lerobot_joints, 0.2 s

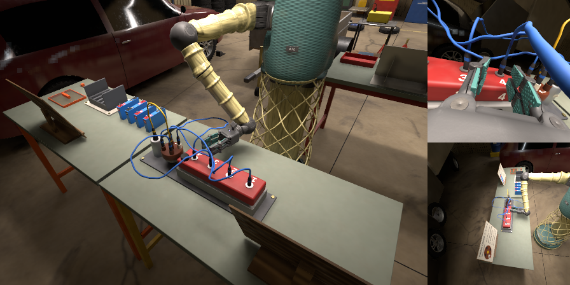R joints 94 23 34 112 7 110 147, 757 -221 143, 89 -46 -2, -46 -89 1, 45. Torso joints 827. Camera 1478 140 815, -71 -33 -63, -40 92 -4
{"j1.pos": 94.5, "j2.pos": 22.7, "j3.pos": 33.6, "j4.pos": 111.9, "j5.pos": 7.4, "j6.pos": 110.3, "j7.pos": 146.9, "grip.pos": 40, "t1.pos": 827.4}

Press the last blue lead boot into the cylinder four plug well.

{"j1.pos": 93.4, "j2.pos": 20.9, "j3.pos": 36.4, "j4.pos": 114.9, "j5.pos": 10.7, "j6.pos": 113.1, "j7.pos": 146.3, "grip.pos": 58, "t1.pos": 827.5}
